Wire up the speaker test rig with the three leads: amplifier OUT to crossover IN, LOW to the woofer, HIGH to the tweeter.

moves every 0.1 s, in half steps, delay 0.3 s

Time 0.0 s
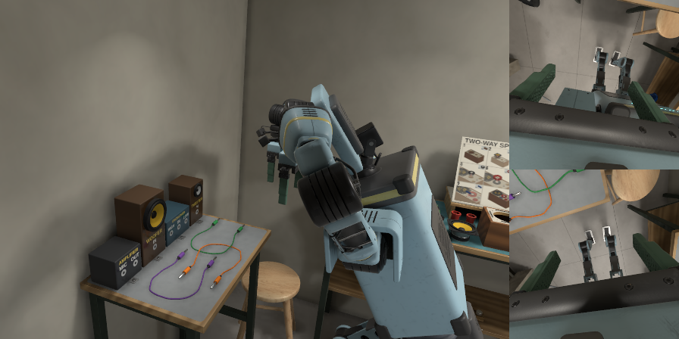C520 R523619553501600500543500590110e574579608 L526601476499600500543500590110e532565400

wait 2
L502500501501498498500
L503500502505494496500
L502502504509492494500e505506489
L504502505513488492500
L507500507514486490500e512508482
L508500510518482488500e514508478
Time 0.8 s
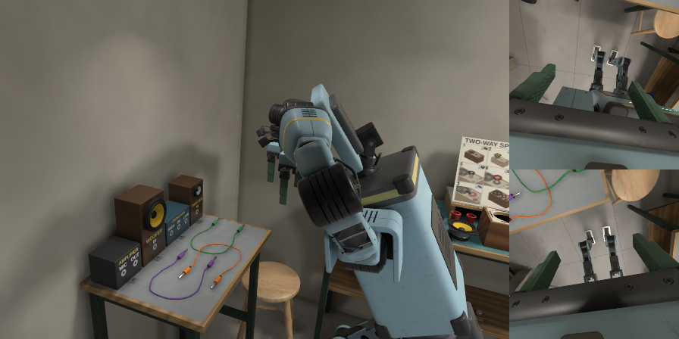C520 R523619553501600500543500590110e574579608 L526601476502600504540496592110e533566399

L508498513521478483500e515512474
L508496513525474481500e515518471
L506492516527472477500e514522468
L507486519532470473500e515524467
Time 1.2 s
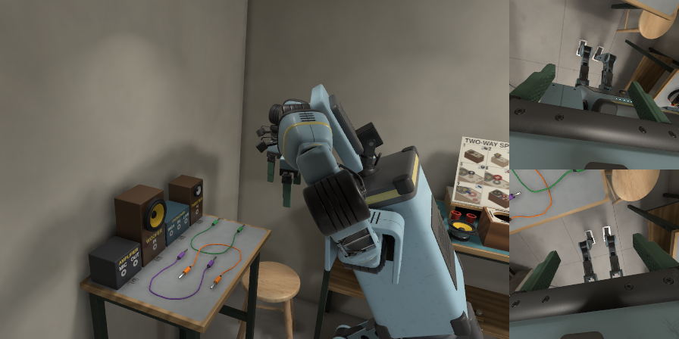C520 R523619553500600500543500590110e574579608 L527601478508599515529483594110e534568396

L504482522534468470500e515528464
L502476523535464466500e515532464
L497468522537464462500e513536466
L493460522541462457500e513542463
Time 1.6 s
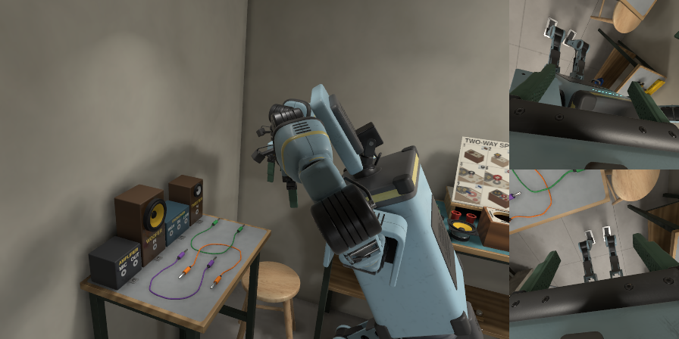C520 R523619553500600500543500590110e574579608 L529598482521588543499457590110e538573388

L487454520541460453500e510546463
L477448516543460447500e508550467
L468442512545462444500e507552468
L459440507546464439500e502554472
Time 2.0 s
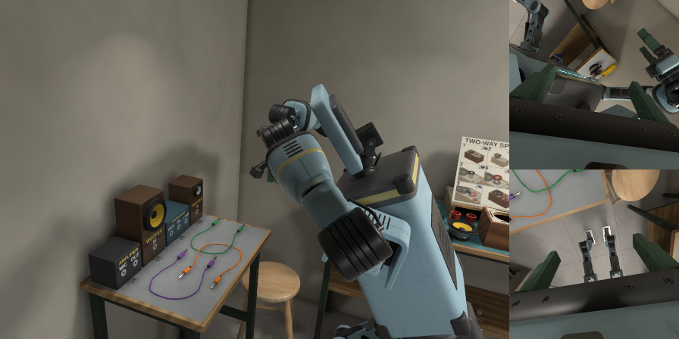C520 R523619553500600500543500590110e574579608 L527590487528563572459440568110e541582380

L453440502545466434500e498558474
L443444495542468430500e493560478
L432448490541472424500e487560484
L424458488541476421500e485560487
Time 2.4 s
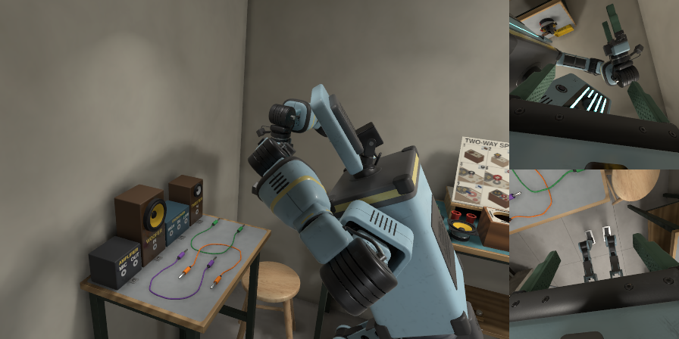C520 R523619553500600500543500590110e574579608 L519578488524522595418452532110e542593374

L418472486539480417500
L414484488535482415500
L411500493534486414500
L413518500529490414500e467556507
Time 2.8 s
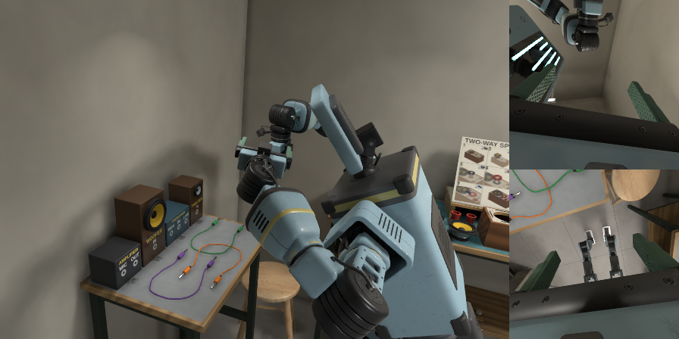C520 R523619553501600500543500590110e574580608 L503569485506482598400502507110e538606371

L417534509525494413500e463552512
L422548520519496414500
L429566530515500414500
L443576539511502416500
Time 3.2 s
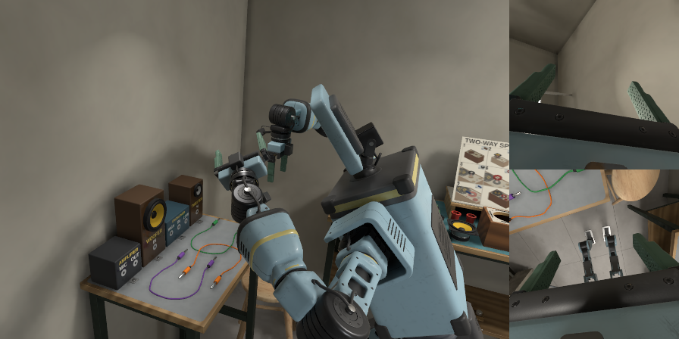C520 R523619553500600500543500590110e574579608 L484571485480465591421561506110e532617372

L456584548504502418500
L470590555499502422500e459514528
L485598558494504426500e462510528
L498600557492504430500e464508529
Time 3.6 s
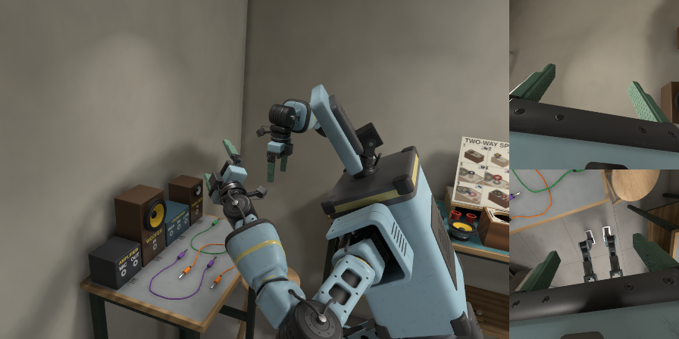C520 R523619553501600500543500590110e574579608 L471587492461476589472595513110e523625378

L509602554487504433500e464504532
L520598549482502440500e467504528
L529596543481502446500e469498532
L535592538479502449500e470498530
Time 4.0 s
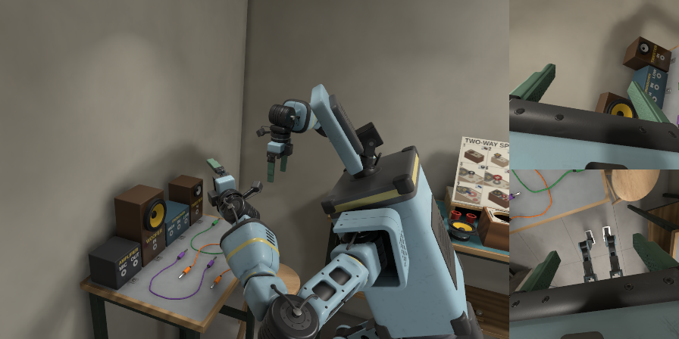C520 R523619553501600500543500590110e574579608 L470609504457503590525597508110e515627384

L538582530478500454500e473492525
L538578523476500460500e476488525
L536568515477500466500e480488523
L535562509478500471500e483490522
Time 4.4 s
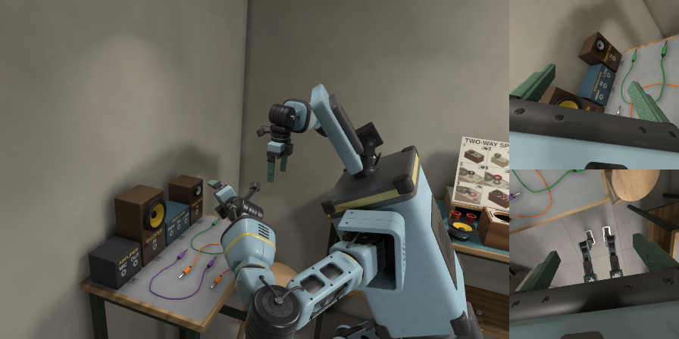C520 R523619553501600500543500590110e574580608 L477629512464532588559580495110e509627390

L533554505481498475500e485490519
L529544503483498479500e487490515
L524538500485500483500e490494515
L520528499487500487500e491494513
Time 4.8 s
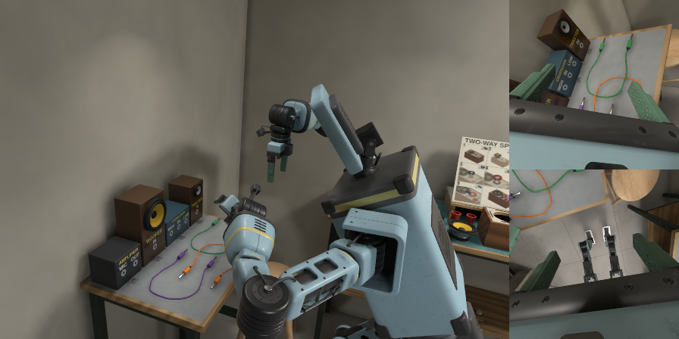C520 R523619553501600500543500590110e574579608 L484642515473552581576563485110e505624395

L513520499489500491500e492496512
L507512500493500496500e494498508
L503506499e499498502
hold
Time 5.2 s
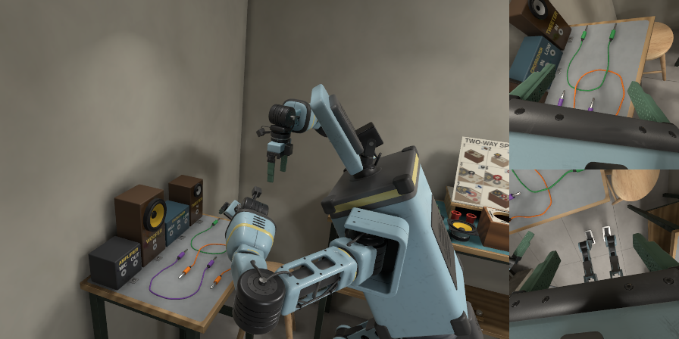C520 R523619553501600500543500590110e574579608 L489649514478562575582553480110e503623397

hold
hold
L483508500496500495460
L464518503491500489460
L443530503486500481460
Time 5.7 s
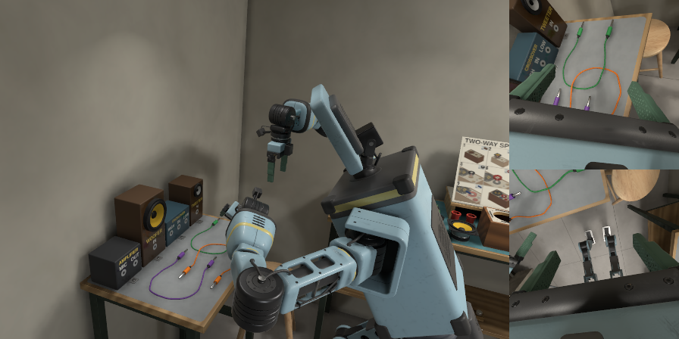C520 R523619553500600500543500590110e574579608 L489649514479563575582553479110e503623397

L426540503482500476460
L418546503481500475471
L416546504478502476500
L416546504478502476500
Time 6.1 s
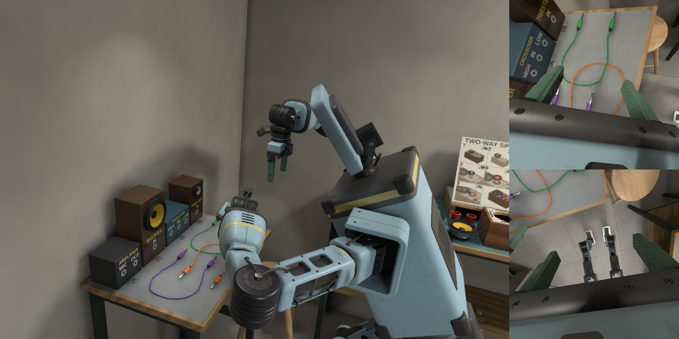C520 R523619553500600500543500590110e574579608 L482653515484569571586545476080e501623401

L416544504477502477500e466502579
L418544503477504477500e469500585
L421540503477504480500e474500589
L438534502482502483500
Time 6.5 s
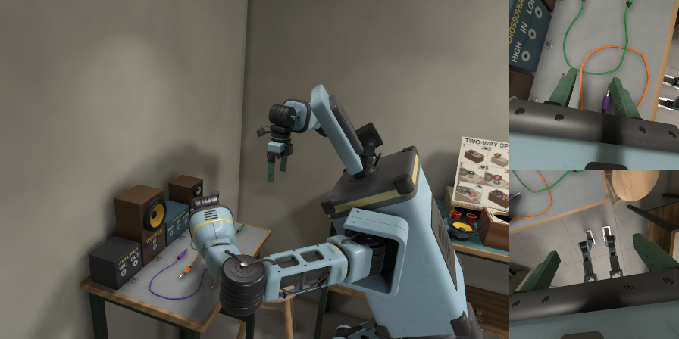C520 R523619553500600500543500590110e574579608 L463664515502582558593520469051e493625417

L458522501488502489500
L478510500
hold
L497500498499498502500
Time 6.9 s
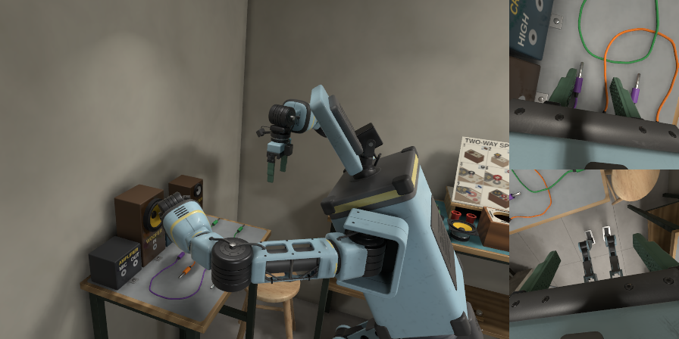C520 R523620553501600500543500590110e574580608 L450671516516587546593502464051e489626431

hold
L499502497500500500503
L499518490500498500500
L498536484
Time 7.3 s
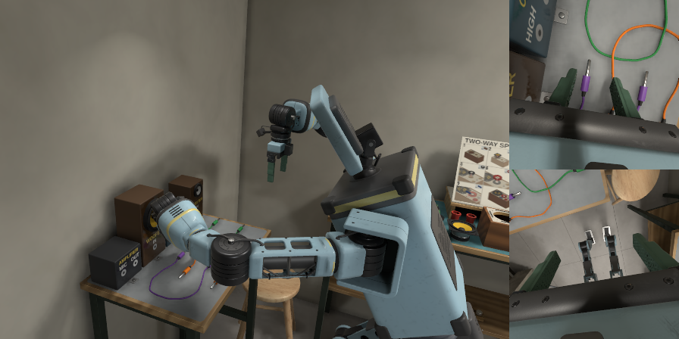C520 R523619552500600500543500590110e574580608 L447673516517588543593500464051e488626435

L498542484
L499538490502498501500
L499526497
L500516500
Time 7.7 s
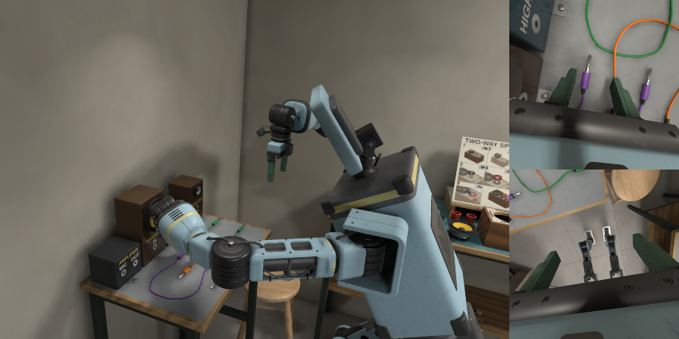C520 R523619553501600500543500590110e574580608 L447677514517588544594500465051e488629433

L500506500
hold
L500504500497500501460
L500504500497500501460
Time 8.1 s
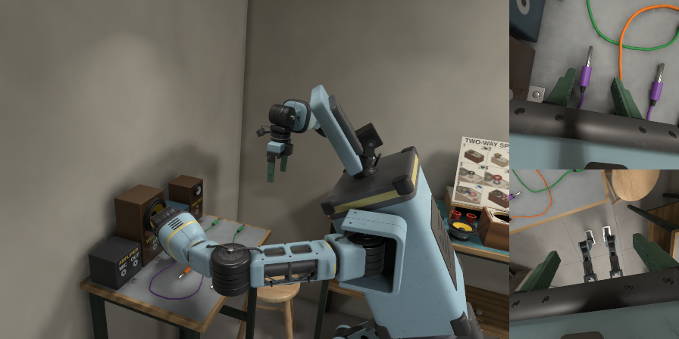C520 R523619553500600500543500590110e574580608 L447682513516588544594500465054e489631432

L497504501500500500460
L497504501502500501465
hold
hold
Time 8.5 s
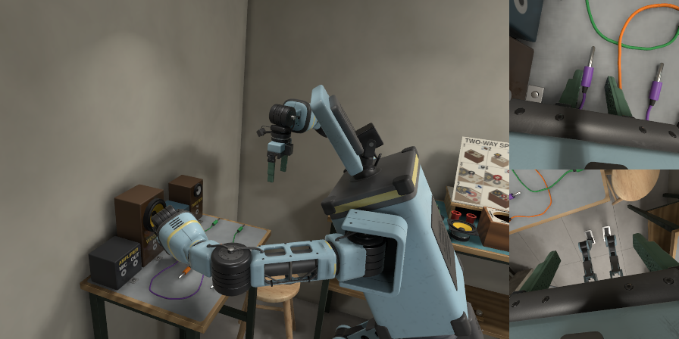C520 R523619552500600500543500590110e574580608 L447682513516589543594500465028e489631432

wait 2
L499482502
L501460503500496500500e499474497
L506444509500484500500
L514448514500472500500
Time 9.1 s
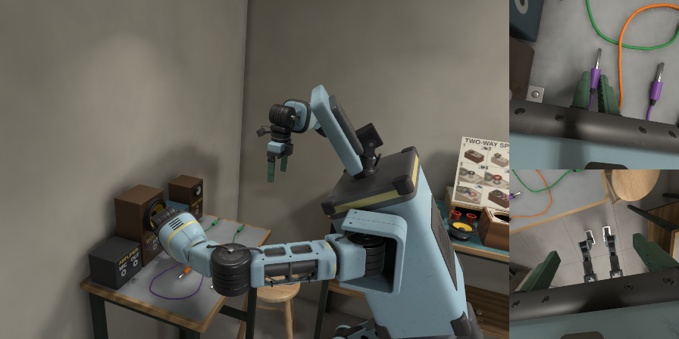C520 R523619553501600500543500590110e574580608 L447681513516588544594500465013e489631432

L518460519501464498500
L517470521501462498500
L517478521501464498500
L514482522500464500500
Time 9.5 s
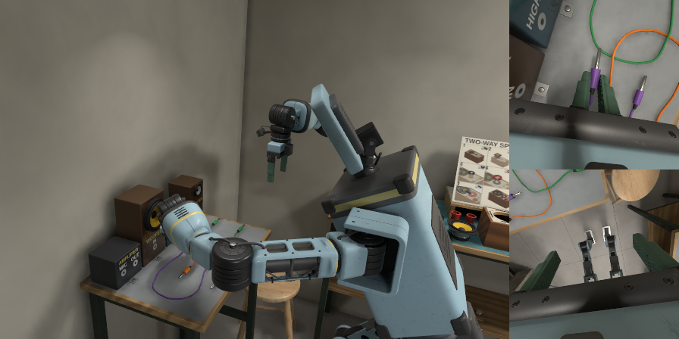C520 R523619553501600500543500590110e574579608 L449671516507588546599501483013e489625428

L514484522500462500500
L514488522499462497500e499478504
L512490522501464498500
L510492524500462500500
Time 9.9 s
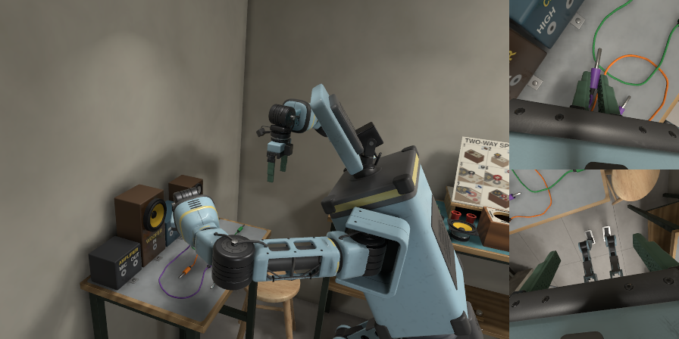C520 R523619553501600500543500590110e574579608 L452667520494588546599501511013e490622427

L510492524500462500500
L508494524501462498500
L506496523501462498500
L505496525498462499500
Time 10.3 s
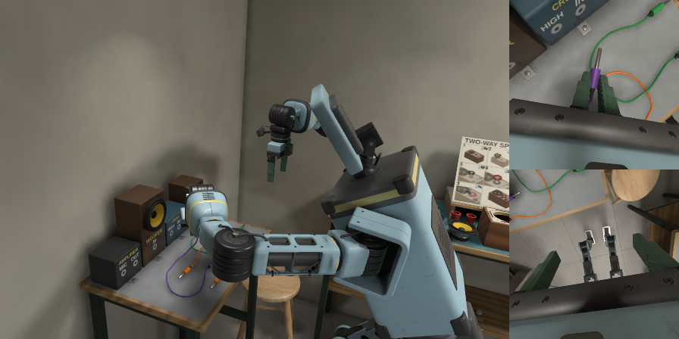C520 R523619553501600500543500590110e574579608 L454665525481588543592501538013e489618429

L502498526498462499500
L503500528500462500500e498480539
L501502527500462500500e498486542
L499502526500462500500e498490549
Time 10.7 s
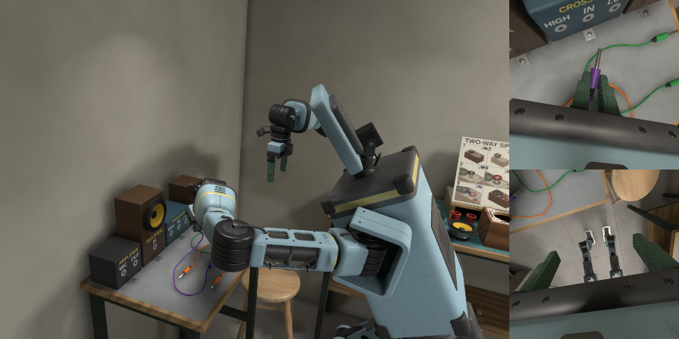C520 R523619553501600500543500590110e574579608 L455664531471588536578500562013e488615436

L498508528500462500500e500494550
L497510529500464500500
L497518527500464500500
L495524526500468500500
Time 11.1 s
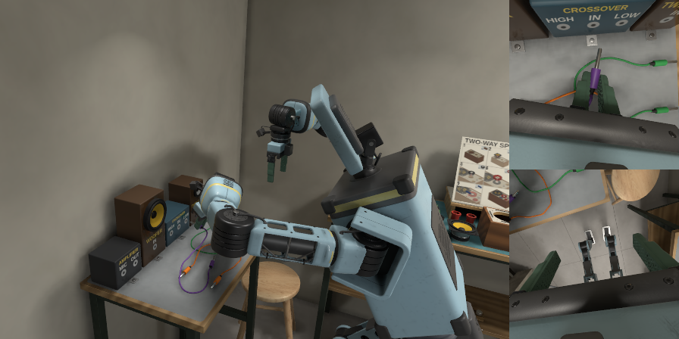C520 R523619553501600500543500590110e574579608 L455664537461588527558501582013e488613447

L492528519500478500500
L492532512500490500500
L495522504
hold
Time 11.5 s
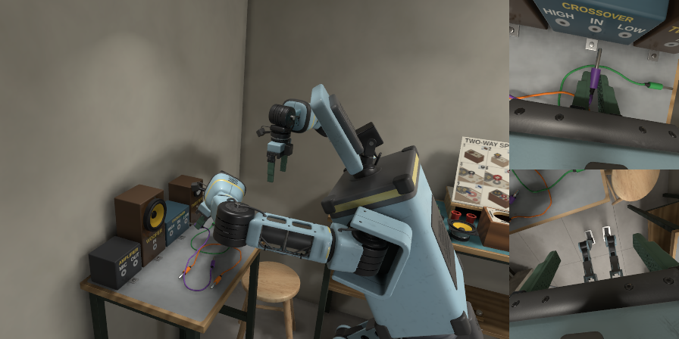C520 R523619553501600500543500590110e574579608 L454669542456588517538501593013e489614457

hold
L500500500
L497500501
L487502498501498498500
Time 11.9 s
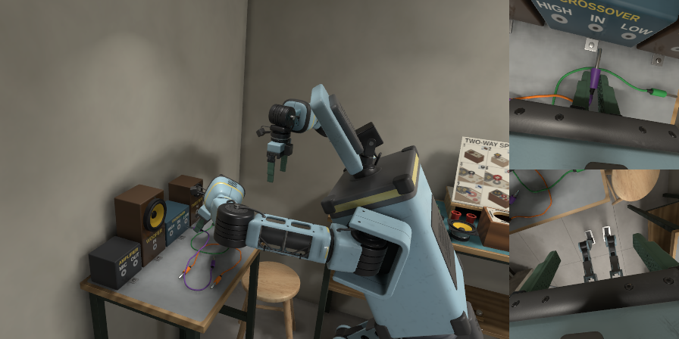C520 R523619553501600500543500590110e574579608 L453672542456588517537501593013e489616458

L474502495
L470502494
L473502497
L479502503502500501500
L484500506
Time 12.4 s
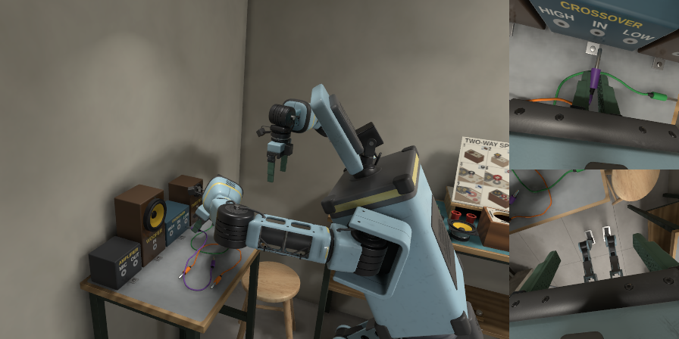C520 R523619553501600500543500590110e574579608 L449672542456588517536500593013e488617458

L487498506
L487498506e501496513
L491500503e502492508
Le501496503
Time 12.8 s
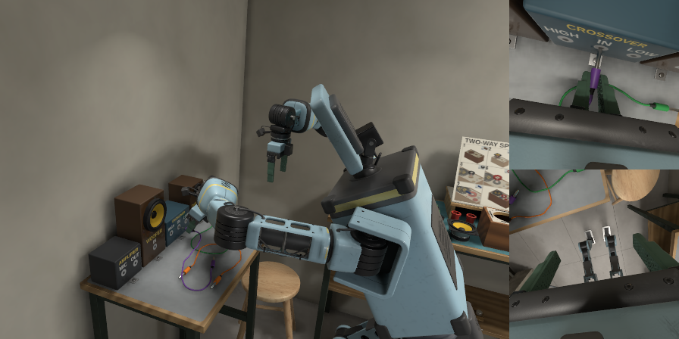C520 R523619553501600500543500590110e574579608 L446673542456588517536500593013e488618459

hold
hold
L491500503
L480500508
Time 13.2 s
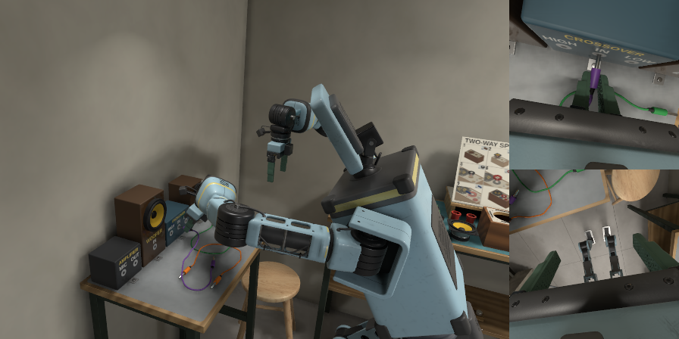C520 R523619553501600500543500590110e574579608 L444673543456588517536500593013e489617460

L474500509
L472500510
L469500510
L464500514
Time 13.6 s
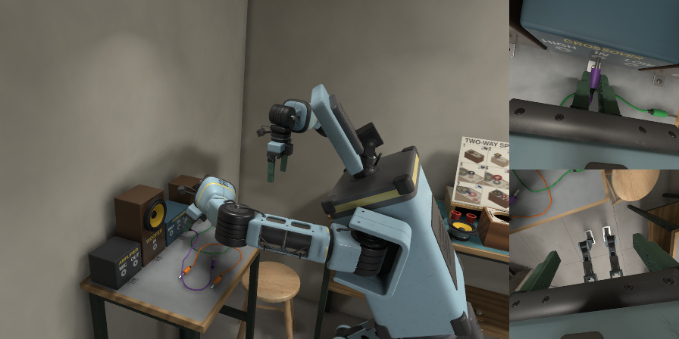C520 R523619552500600500543500590110e574579608 L442673543457589517536500593013e489618461

L469500510
hold
hold
hold
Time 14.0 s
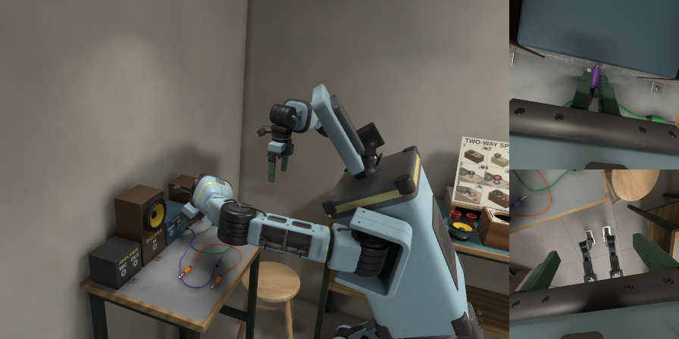C520 R523619552500600500543500590110e574579608 L439673545458589516536500593013e490619465

L491500503
L499500497
L501500498
hold
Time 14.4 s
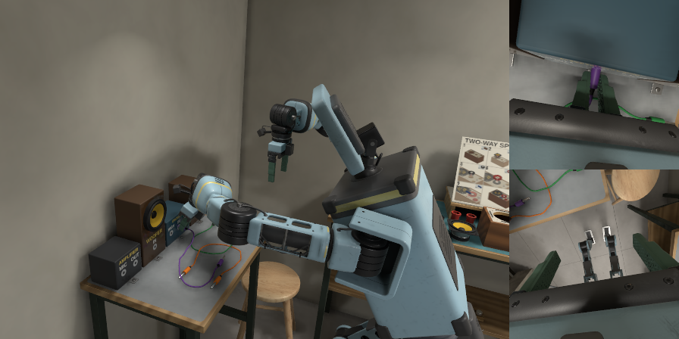C520 R523619552500600500543500590110e574579608 L439673545458589516536500593013e490619465

L501498498
hold
L501498498500500500519
hold
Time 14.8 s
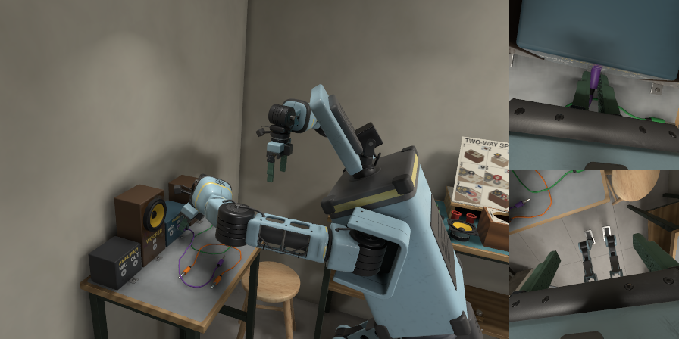C520 R523619553501600500543500590110e574579608 L439673545457589517536499593013e489619464

hold
hold
L502498501
L509482497
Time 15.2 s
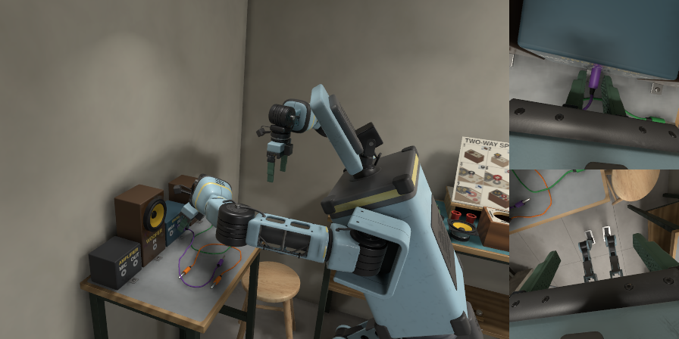C520 R523619553501600500543500590110e574579608 L439673544457589517536499593031e489619463

L517466492500504500500
L527462482499516502500e496474459
L532468473499528502500e495478443
L530476470500534500500e496484435
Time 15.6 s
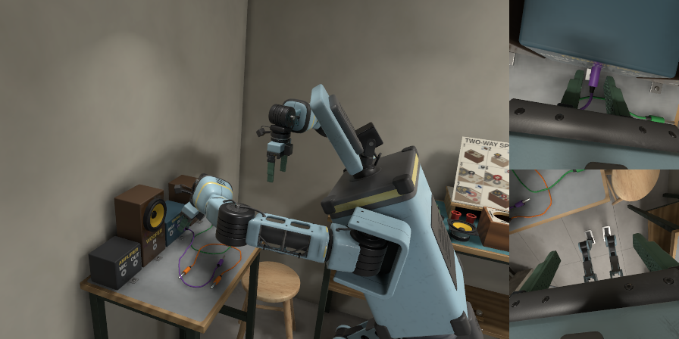C520 R523619553501600500543500590110e574579608 L440671544457589517536499593032e489618463

L529482471501536498500
L530492470498536499500
L527492470500536500500
L527496470500536500500
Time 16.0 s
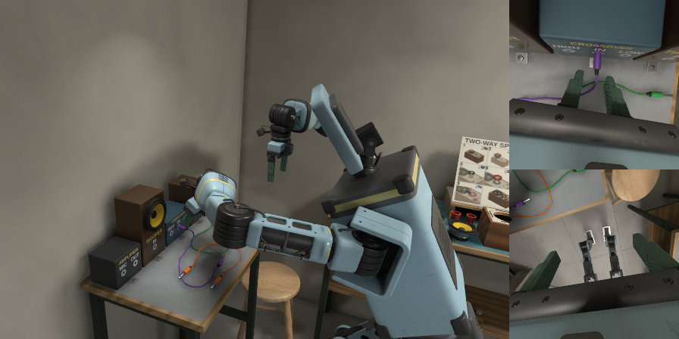C520 R523619552500600500543500590110e574579608 L446664539459588525552500585032e488613452

L527498470500536500500
L529500471500536500500
L529502471500536500500
L529504471500536500500
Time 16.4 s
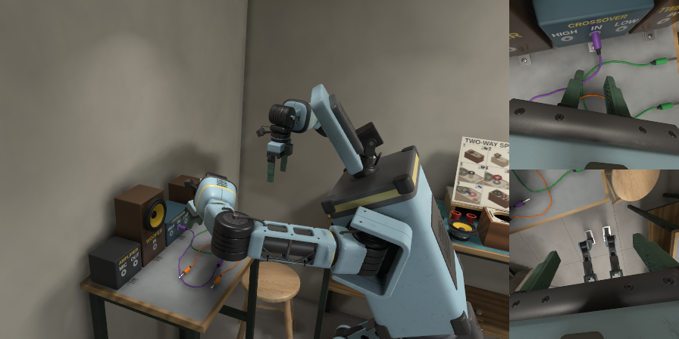C520 R523619553501600500543500590110e574579608 L453662532469588535575500566032e488614437

L529504471501536498500
L529506471500536500500e508504462
L527508470498536499500
L527508470500536500500
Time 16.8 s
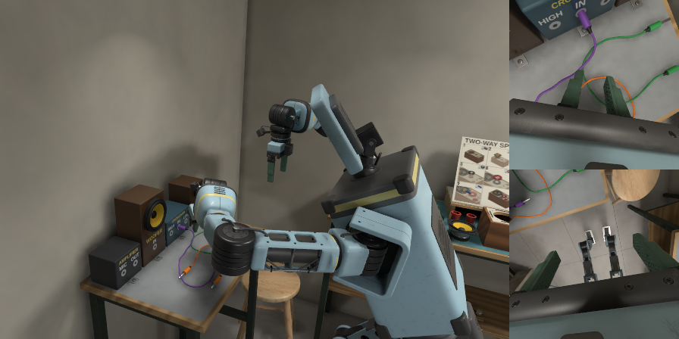C520 R523619553500600500543500590110e574579608 L458663527478588542589500546032e489616430

L528510468500536500500
L530512470500536500500
L529512471500536500500
L529516471500536500500
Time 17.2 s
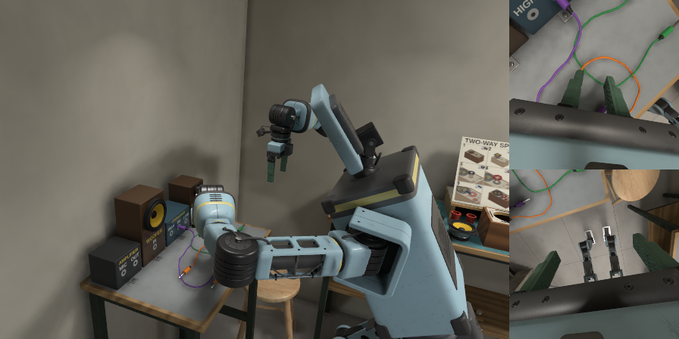C520 R523619553501600500543500590110e574579608 L465664519492588546598500517032e492619420

L527520470500536500500
L527524470500536500500
L526526472500534500500e508508481
L522522478499526502500
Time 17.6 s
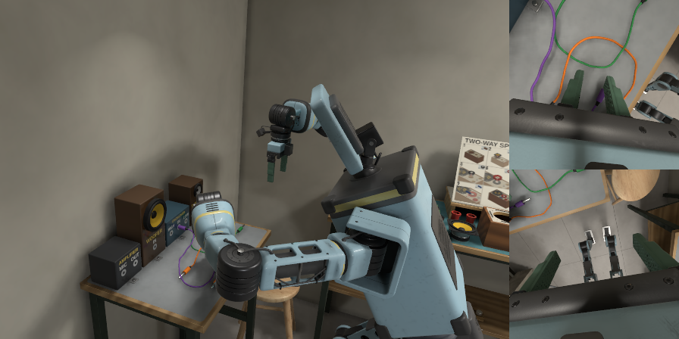C520 R523619553501600500543500590110e574579608 L472667513505588547600500490032e494622414

L514514486499518502500
L507508493498510499500
hold
hold
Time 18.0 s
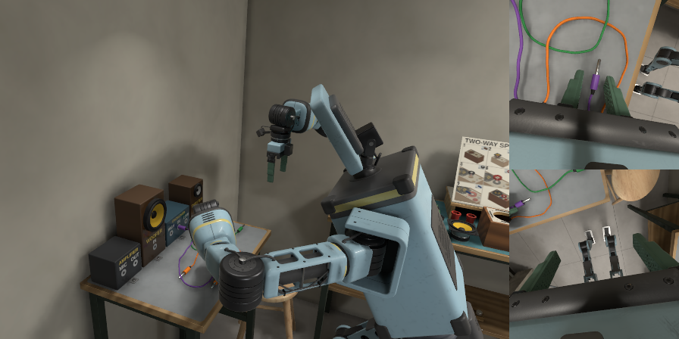C520 R523619553501600500543500590110e574579608 L477672508514588545595500469032e495624411

hold
L499516497502496501500
L499534494502492501500
L499542494
